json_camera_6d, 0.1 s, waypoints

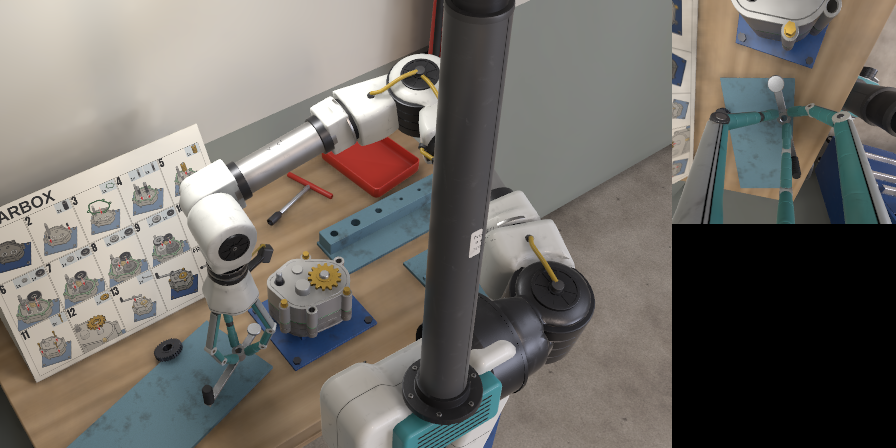R -159 206 1503, -1 68 74, 38 68 -62, 16, tips 0 -15 198, 15 3 198, -8 10 197. Base. Camera 1342, 1 -68 -74
{"arm": {"position": [-0.159, 0.206, 1.503], "rotation": [0.925, -0.274, 0.262, 0.379, 0.683, -0.624], "gripper": 0.016, "thumb": [0.000, -0.015, 0.198], "index": [0.015, 0.003, 0.198], "middle": [-0.008, 0.010, 0.197]}, "base": [0.000, 0.000, 0.000]}

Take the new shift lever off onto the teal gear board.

{"arm": {"position": [-0.159, 0.245, 1.546], "rotation": [0.941, -0.246, 0.233, 0.339, 0.697, -0.632], "gripper": 0.002, "thumb": [-0.001, 0.000, 0.193], "index": [-0.009, -0.003, 0.189], "middle": [0.009, -0.008, 0.187]}, "base": [0.000, 0.000, 0.000]}
